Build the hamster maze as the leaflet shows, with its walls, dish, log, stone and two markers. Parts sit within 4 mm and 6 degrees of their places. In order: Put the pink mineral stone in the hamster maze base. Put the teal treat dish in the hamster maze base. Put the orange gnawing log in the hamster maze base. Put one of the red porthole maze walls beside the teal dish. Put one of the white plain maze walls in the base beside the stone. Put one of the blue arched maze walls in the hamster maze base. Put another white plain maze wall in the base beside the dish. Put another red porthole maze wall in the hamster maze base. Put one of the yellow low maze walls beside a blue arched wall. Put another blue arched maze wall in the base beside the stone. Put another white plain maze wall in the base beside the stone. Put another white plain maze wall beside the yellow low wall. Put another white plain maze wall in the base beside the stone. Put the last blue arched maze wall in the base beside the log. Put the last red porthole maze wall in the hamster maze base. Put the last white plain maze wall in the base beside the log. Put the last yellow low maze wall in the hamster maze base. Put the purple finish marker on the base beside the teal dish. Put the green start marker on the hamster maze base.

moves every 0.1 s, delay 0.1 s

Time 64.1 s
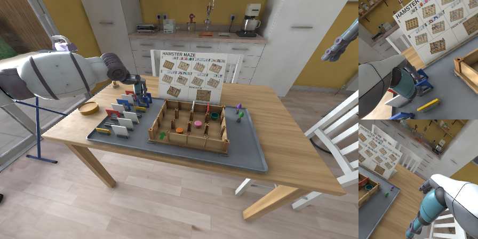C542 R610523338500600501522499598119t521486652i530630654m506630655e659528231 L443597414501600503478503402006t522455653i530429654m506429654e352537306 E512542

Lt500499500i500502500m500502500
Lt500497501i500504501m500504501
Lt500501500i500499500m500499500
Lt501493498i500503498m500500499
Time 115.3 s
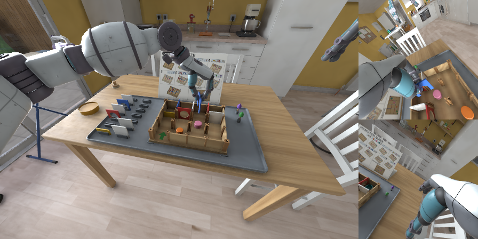C541 R610523338500600501522500598119t521486652i530630654m506630655e659528231 L522570370506600499400506506000t521452652i529432654m506432654e388533333 E512542

L524506483500512499500e522506509
L514506489500508499500
L506504495
L502502499499501500500
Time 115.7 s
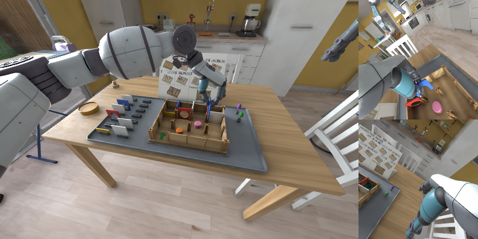C542 R610524338500600501522500598119t521486652i530630654m506630655e659528231 L531573364506600498402506521000t521452652i529432654m506432654e397536337 E512542

hold
hold
L500507500
L500513500499501500500
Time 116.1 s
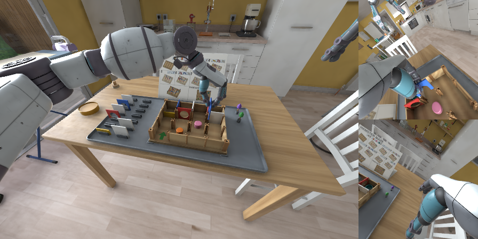C542 R610524338500600501522499598119t521486652i530630654m506630655e659528231 L531573364506600498403506522000t521452652i529432654m506432654e398536337 E512542

L500515500
L500512501500500500500
L500511500
L500509500
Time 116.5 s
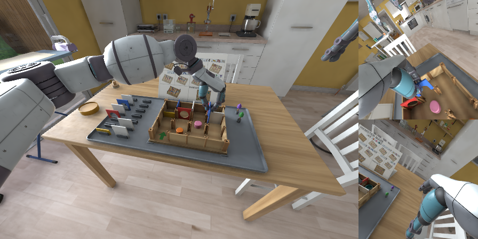C542 R610524338500600501522500598119t521486652i530630654m506630655e659528231 L531579364506600497403506522000t521452652i529432654m506432654e398540337 E512542

L500505500
hold
hold
L500506500
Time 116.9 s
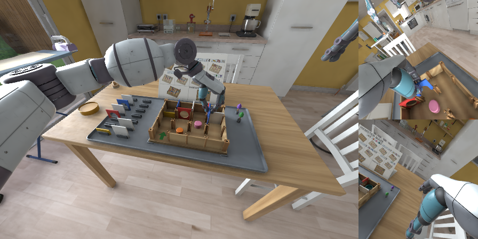C542 R610524338500600501522499598119t521486652i530630654m506630655e659528231 L531581364506600497403506522000t521452652i529432654m506432654e398541337 E512542

L500514500e498504499
L500520500e498505499
L500521500
L500519500
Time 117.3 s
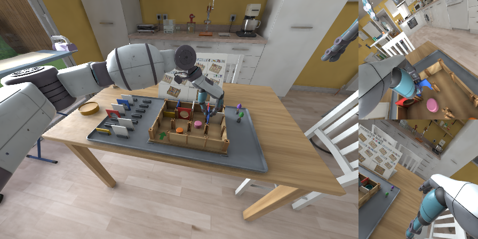C542 R610524338500600501522499598119t521486652i530630654m506630655e659528231 L531587364506600497403506522000t521452652i529432654m506432654e398542337 E512542

L500515500t500490496i500507497m500504498
L500509500t500496499i500502499m500501499
L500506500t500501500i500499500m500499500
hold
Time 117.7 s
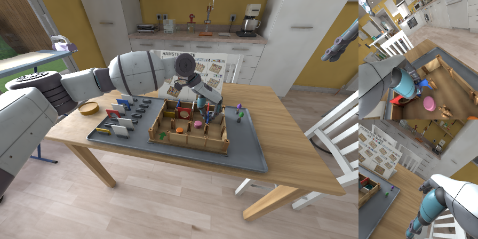C542 R610524338500600501522499598119t521486652i530630654m506630655e659528231 L531593364506600497403506522001t521453652i529431654m506431654e398546337 E512542

Lt500501500i500499500m500499500
Li500499500m500499500
Lt500503500i500497500m500497500
Lt500504500i500497500m500497500
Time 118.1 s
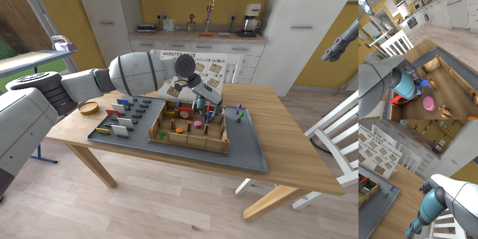C542 R610524338500600501522499598119t521486652i530630654m506630655e659528231 L531593364506600497403506522004t521454653i529430654m506430654e398546336 E512542

Lt500503500
Lt500502500i500498500m500497500
L500499500
L500492500t500501500
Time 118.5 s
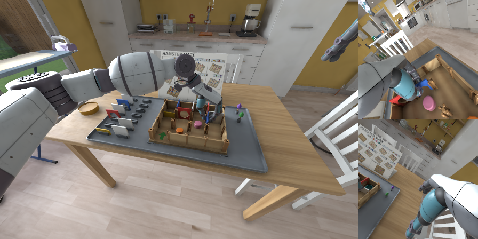C542 R610524338500600501522499598119t521486652i530630654m506630655e659528231 L531593364506600497403506522011t521458653i529427654m506426654e398546336 E512542

L499485500500499500500i500499500
L495481500500496500500i501499501
L489481500500492500500e485486495
L477484500500488500500e472484489
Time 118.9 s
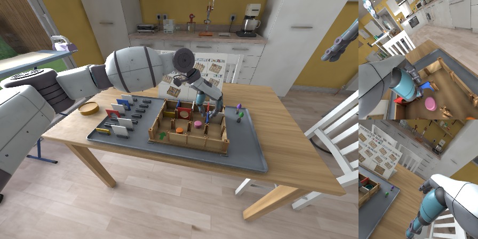C542 R610524338500600501522500598119t521486652i530630654m506630655e659528231 L530587364506600497402506518013t521458653i530425654m506425654e396544336 E512542

L467489499500485500500t500501501
L460494499500483500500
L458497499499482500500
L458499500499482501500e460491475
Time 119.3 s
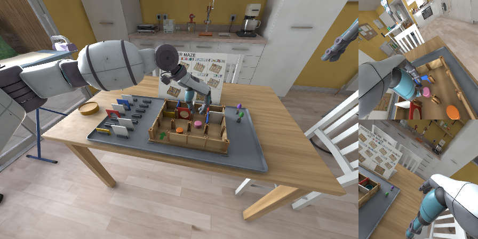C542 R610523338500600501522499598119t521486652i530630654m506630655e659528231 L516583364506600499400506495014t521459654i530425655m506425654e382539330 E512542

L459499500500482501500e462490474
L459499500500482500500e463493472
L459501499500483500500e465496471
L459500500500483501500
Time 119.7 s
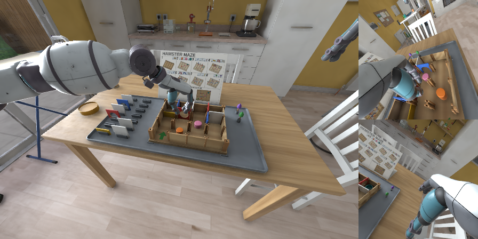C542 R610524338500600501522499598119t521486652i530630654m506630655e659528231 L498583364506600500405505468014t521459654i530425655m506425654e365536318 E512542

L459500500500482501500
L459500500500482501500
L459499500500482501500
L459500500499482501500e476496471
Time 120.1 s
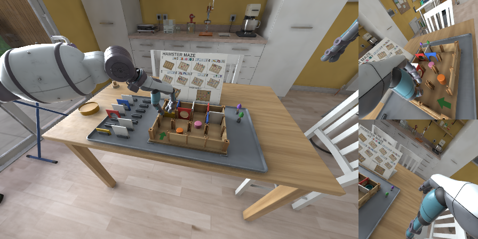C542 R610524338500600501522499598119t521486652i530630654m506630655e659528231 L480583364505600502417505444014t521459654i530425655m506425654e351535306 E512542

L458500500499482501500e478496471
L458500500500482501500e477498469
L459500500500482501500e481499471
L459500500500482501500
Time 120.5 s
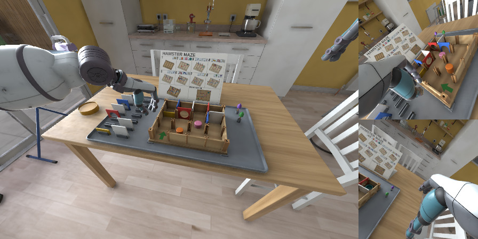C542 R610523338500600501522499598119t521486652i530630654m506630655e659528231 L462582365504600502435504424014t521459654i530425655m506425654e341533292 E512542

L459500499500482501500
L459503500500482501500
L460503501500482501500
L463507500500483501500
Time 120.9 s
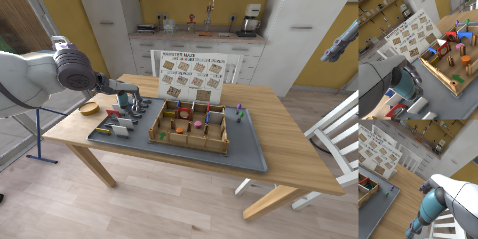C541 R610524338500600501522499598119t521486652i530630654m506630655e659528231 L444583365503600503458504409014t521459654i530425655m506425654e333534280 E512542

L469510500500485501500
L479512500500489501500
L490512500500493501500
L497508500
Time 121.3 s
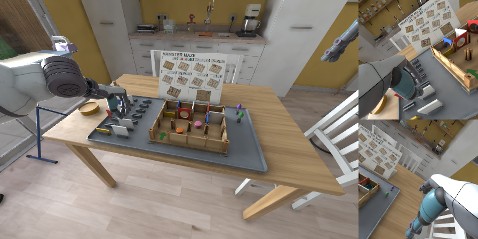C541 R610524338500600501522499598119t521486652i530630654m506630655e659528231 L432588365502600503477504403014t521459654i530425655m506425654e329535272 E512542

L499503500500499501500
L500500500
hold
L500501500
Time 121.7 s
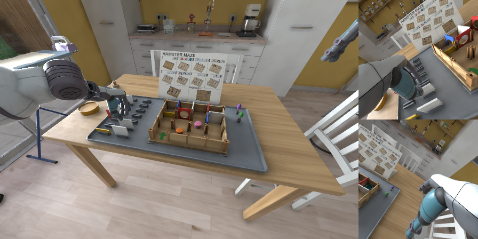C542 R610524338500600501522499598119t521486652i530630654m506630655e659528231 L432589365501600503479503402014t521459654i530425655m506425654e329535272 E512542

L500510500
L500519500t500497500i500503500m500502500
L500521500t500495500i500505500m500505500
L500516500t501494499i499504499m500501500
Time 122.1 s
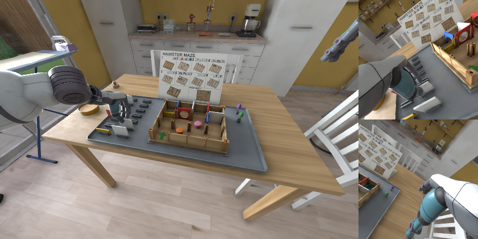C542 R610524338500600501522499598119t521486652i530630654m506630655e659528231 L432594365501600503479503402012t521458654i530426655m506426654e329536272 E512542

L500509500t500498500i500502500m500501500
Lt500498499i500502499m500501499
Li500501500m500501500
Lt501494498i500504498m500502499
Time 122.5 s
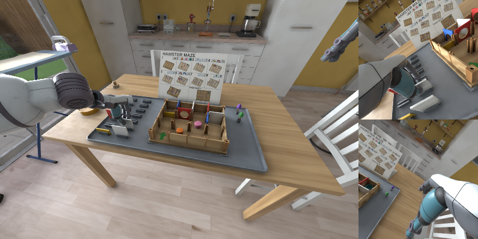C542 R610524338500600501522499598119t521486652i530630654m506630655e659528231 L432598365501600503479503402005t521454653i530430654m506428654e329537272 E512542

Lt501489497i499507498m500503499
Lt502484495i499511496m500505498
hold
hold
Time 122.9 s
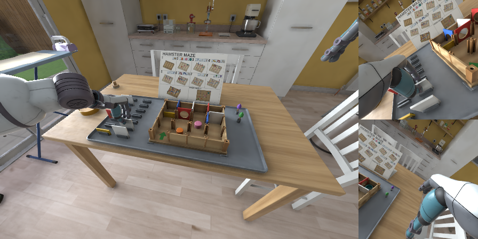C542 R610524338500600501522499598119t521486652i530630654m506630655e659528231 L432598365501600503479504402000t521451652i529431654m506430654e329537272 E512542

Lt502486495i500511496m500504498
hold
hold
L500492500
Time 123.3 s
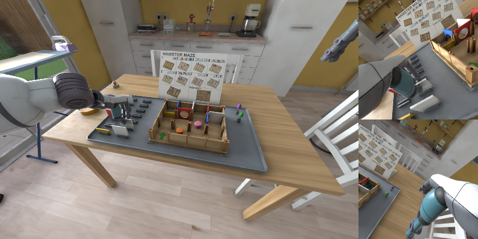C542 R610524338500600501522499598119t521486652i530630654m506630655e659528231 L432598365501600503479504402000t521451652i529431654m505430653e329537272 E512542

L500483500
L501471500500501500500
L502464499500504500500
L505462500500510500500
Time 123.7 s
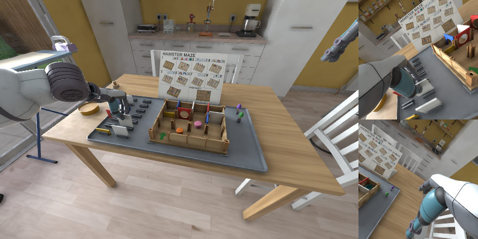C542 R610524338500600501522499598119t521486652i530630654m506630655e659528231 L432589365501600504477504403000t521451652i530431654m505430653e329536272 E512542

L510465501500516500500
L518471501499518499500e503493510
L525477502499518499500e506491516
L531483502500519499500e510494521
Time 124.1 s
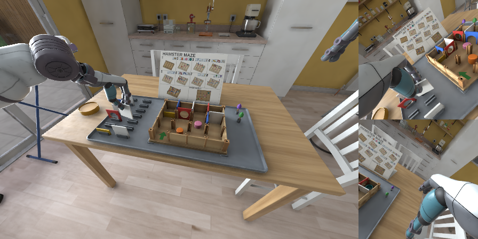C541 R610524338500600501522499598119t521486652i530630654m506630655e659528231 L438574365502600503456504410000t521451652i530431654m505430653e330533273 E512542

L534489502500519500500
L536495502500518500500
L536499502500518499500
L536500502500518499500
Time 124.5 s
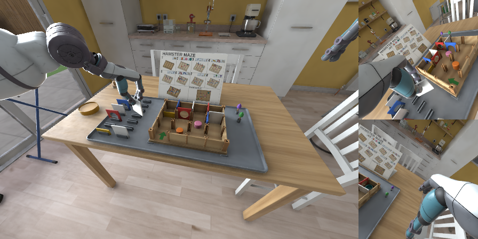C542 R610524338500600501522499598119t521486652i530630654m506630655e659528231 L453570366503600502433504426000t521451652i530431654m505430653e335531284 E512542

L536500502500518499500
L536500502500519499500e519498528
L536500503500519499500t501486495
L536500502500518499500
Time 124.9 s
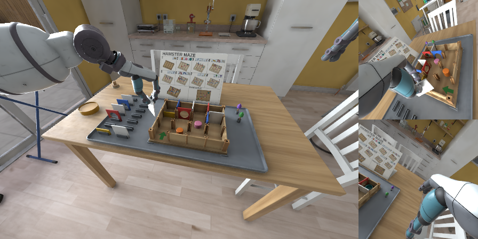C542 R610524338500600501522499598119t521486652i530630654m506630655e659528231 L468570366504600501415504447000t521451652i530431654m505430653e343531296 E512542

L536500502500518499500
L536501502500518499500
L537500502500518499500e528501529
L537500502500518499500e529500528
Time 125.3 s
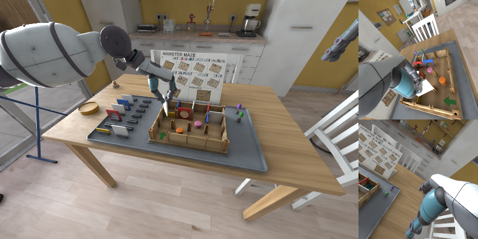C542 R610524338500600501522499598119t521486652i530630654m506630655e659528231 L484570367505600500404505472000t521451652i530431654m505430653e354532309 E512542

L536500502500518499500
L536501502500518500500
L536502502500518500500
L534503502500517499500
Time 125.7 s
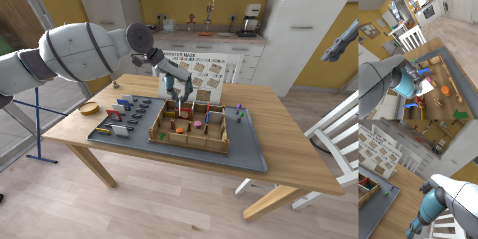C542 R610524338500600501522499598119t521486652i530630654m506630655e659528231 L500571367505600499400505500000t521451652i530431654m505430653e368534321 E512542

L530504502501515499500e531504520
L521506501501511500500
L513506500500507500500
L506504500500504500500
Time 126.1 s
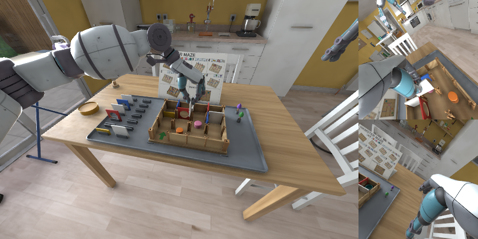C542 R610524338500600501522500598119t521486652i530630654m506630655e659528231 L511572368506600498402506520000t521451652i530431654m505430653e381536330 E512542

hold
hold
hold
L500507501499499499500
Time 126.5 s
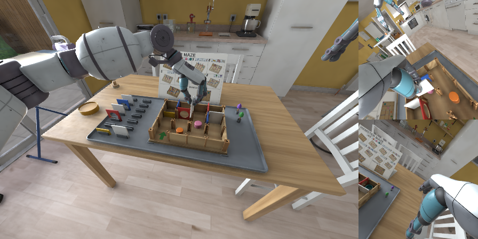C542 R610523338500600501522499598119t521486652i530630654m506630655e659528231 L512573368506600498403506522000t521451652i530431654m505430653e384537331 E512542

L499514501499498499500
L499515501499498499500
L500512500
L500510500
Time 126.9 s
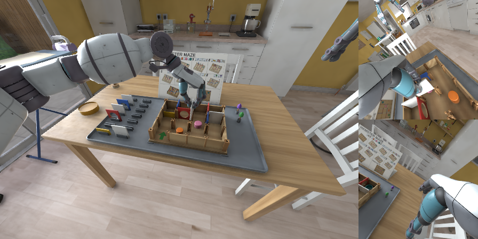C542 R610523338500600501522499598119t521486652i530630654m506630655e659528231 L512578368507600497402508520000t521451652i530431654m505430653e383539330 E512542

L500509500
hold
L500502500
hold
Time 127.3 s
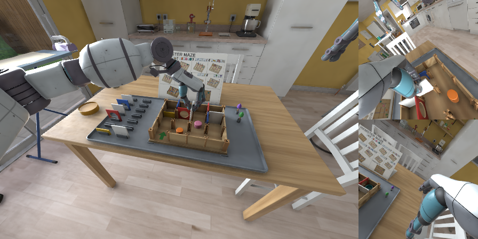C542 R610523338500600501522499598119t521486652i530630654m506630655e659528231 L512581368507600497402508520000t521451652i530431654m505430653e382541330 E512542

hold
L501507500e500499500
L501514500
L500519501
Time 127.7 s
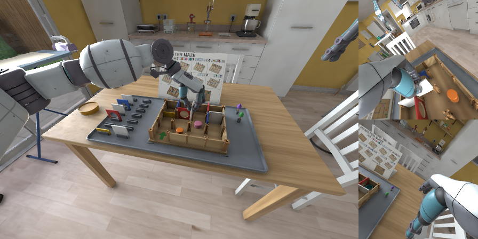C541 R610524338500600501522499598119t521486652i530630654m506630655e659528231 L512583368507600497402507520000t521451652i530431654m505430653e382541330 E512542

L499522500
L500520500
L500515500t500490497i500508497
L501510500t500496499i500503499m500501500
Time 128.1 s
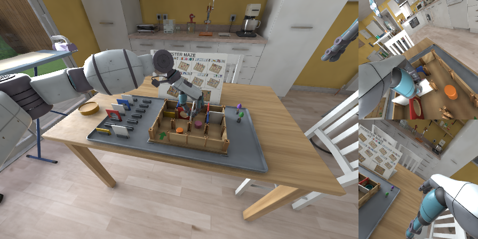C542 R610524338500600501522499598119t521486652i530630654m506630655e659528231 L512591368507600497402508520000t521451652i530431654m505430653e382545329 E512542

L501506501t500501500i500499500m500499500
hold
L500501500i500499500m500498500
Lt500500499i500499500
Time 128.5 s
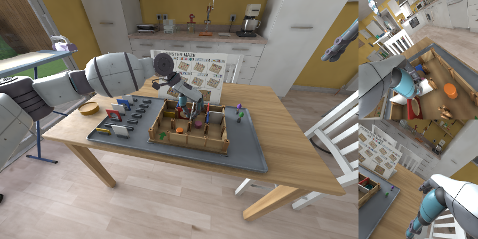C542 R610524338500600501522499598119t521486652i530630654m506630655e659528231 L512593368507600497402508520004t521454653i530430654m505429653e382547329 E512542

Lt500502500i500497500m500497500
Lt500503500i500497500
Lm500499500
L500499500t500502500i500498500
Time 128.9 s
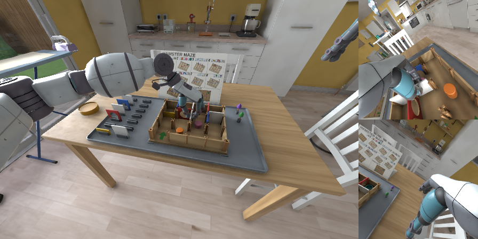C542 R610524338500600501522499598119t521486652i530630654m506630655e659528231 L512593368507600497402508520008t521456653i530427654m505426653e382547329 E512542

L500492500t500502500m500499500e500491501
L499484500500499500500t500502500i500498500m500499500e500489501
L494479499500495501500m500498501e491488496
L486480497500490501500
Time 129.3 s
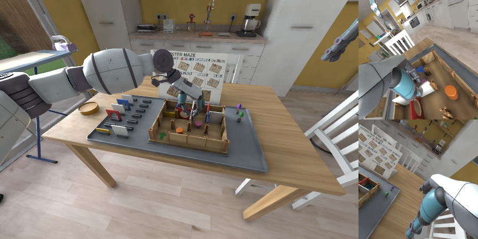C542 R610524338500600501522499598119t521486652i530630654m506630655e659528231 L512589368507600497402507518012t521458653i530426654m505426653e382544329 E512542

L476484495500485500500t501501501
L468490493500483500500
L463495492500482500500e460490471
L463497492500481500500e461490469
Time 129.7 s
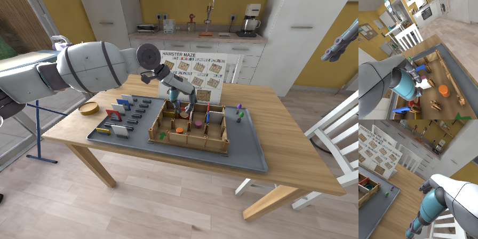C542 R610524338500600501522499598119t521486652i530630654m506630655e659528231 L500583366506600499400506496014t521459654i530425654m505425654e371539323 E512542

L463498492500481500500e463492468
L463500492499481501500e467494469
L463500493499481501500e470495469
L463500493500481501500e472496468
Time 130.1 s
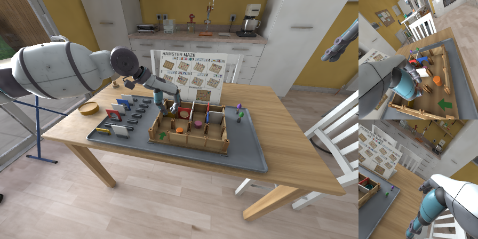C542 R610523338500600501522499598119t521486652i530630654m506630655e659528231 L484583363506600500406506467014t522459654i530425654m505425654e355536309 E512542

L463500492500481500500e471497465
L463499492500481500500
L463500492500481501500
L464500493500481501500
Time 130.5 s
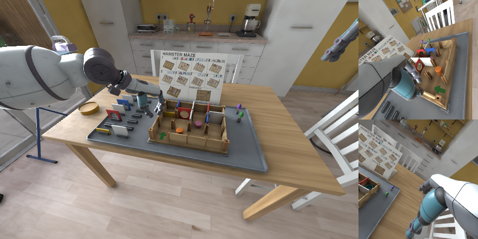C541 R610524338500600501522499598119t521486652i530630654m506630655e659528231 L468583360506600502419506442014t522459654i530425654m505425654e342535295 E512542

L464500493499481501500
L463500493499482501500
L463500492500482501500
L464501492500481501500
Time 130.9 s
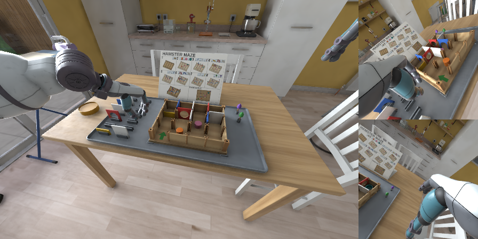C542 R610524338500600501522499598119t521486652i530630654m506630655e659528231 L452583357505600502438505422014t522459654i530425654m505425654e334534281 E512542

L464502492500481502500
L464504493499481502500
L467507494499482501500
L471510495500484501500
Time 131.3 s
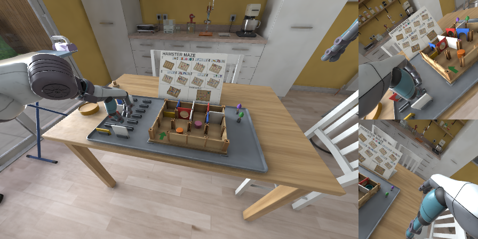C542 R610524338500600501522499598119t521486652i530630654m506630655e659528231 L437584354503600503463504407014t522459654i530425654m505425654e328534267 E512542

L481512496500488501500
L491511498500492501500
L497507499500496501500
L499503500
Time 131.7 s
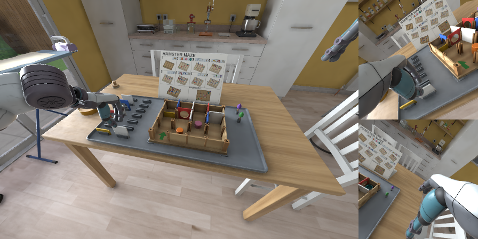C541 R610524338500600501522499598119t521486652i530630654m506630655e659528231 L429588353502600503478504402014t522459654i530425654m505425654e325534261 E512542

hold
hold
L501510500
L501520500t500497499m500502500
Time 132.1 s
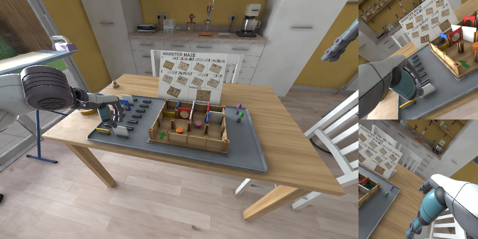C541 R610524338500600501522499598119t521486652i530630654m506630655e659528231 L429589353501600504479504402014t522459654i530425654m505425654e325534261 E512542

L501521500t500495499i500504500m500505500
L500516500
L500509500t500497500
Lt500499500i500501500
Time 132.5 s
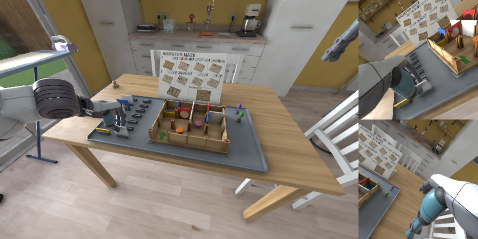C542 R610524338500600501522499598119t521486652i530630654m506630655e659528231 L430597353501600503478504402006t522455653i530428654m505429654e326535262 E512542

Lt500494498i500503499m501502499
Lt500499500i500502500m500502500
Li500504500m500505500
Lt500499500i500501500m500501500
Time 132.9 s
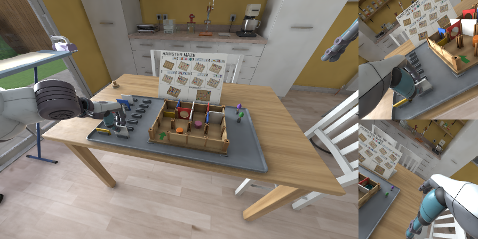C542 R610524338500600501522499598119t521486652i530630654m506630655e659528231 L430597353501600504479504402003t522453653i530430654m506430654e326535262 E512542

Lt501491497i500504498m500502498
Lt502484494i500507496m501502497
Lm501504498
Lt501486495i500508497m501505498
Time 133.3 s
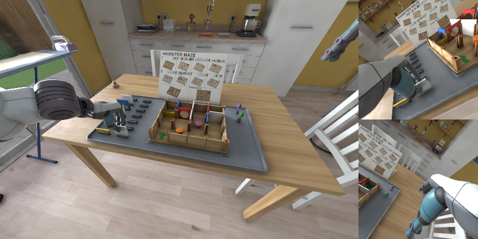C542 R610524338500600501522499598119t521486652i530630654m506630655e659528231 L430597353501600504479504402000t522451652i530431653m506431654e326535262 E512542

Li499509497
hold
hold
L500492500
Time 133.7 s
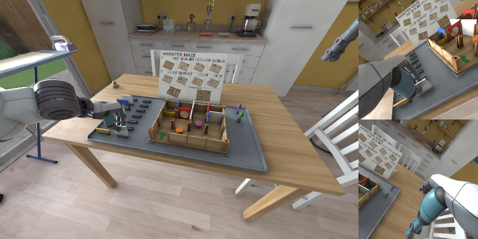C542 R610524338500600501522499598119t521486652i530630654m506630655e659528231 L430597353501600504479504402000t522451652i529431654m506431654e326535262 E512542

L500483500
L500472499500501500500
L501466499499504500500
L503465501500510500500
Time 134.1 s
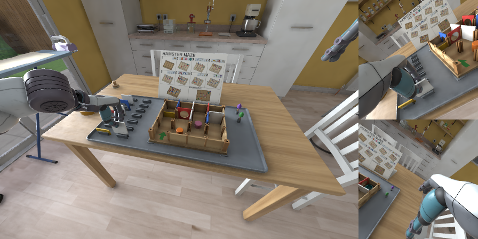C542 R610524338500600501522500598119t521486652i530630654m506630655e659528231 L430588353501600504477504403000t522451652i529431654m506431654e325535261 E512542

L507469503500515500500
L512473505500518499500
L517477506500519499500
L522482508500518499500
